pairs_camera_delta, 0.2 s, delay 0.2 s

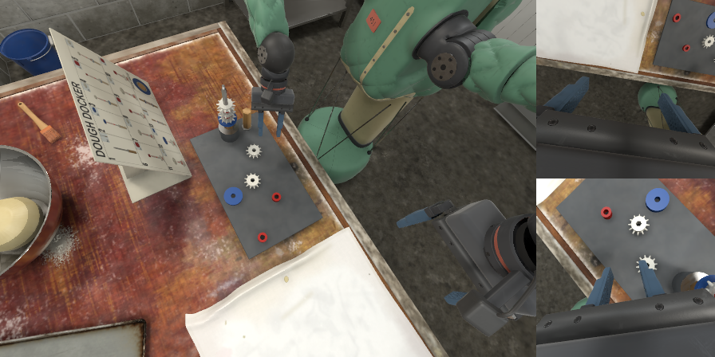R 4 -137 701, -7 77 63, -100 -3 -7, 42. L 244 120 359, -8 36 93, -43 -85 29, 110. Camera 737, 8 -36 -93

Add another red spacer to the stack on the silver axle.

R: position x=+19 y=+104 z=-4 rotation rx=-0.2 ry=-1.3 rz=-4.0 | L: position x=+0 y=+0 z=+0 rotation rx=+0.1 ry=-0.1 rz=+0.0
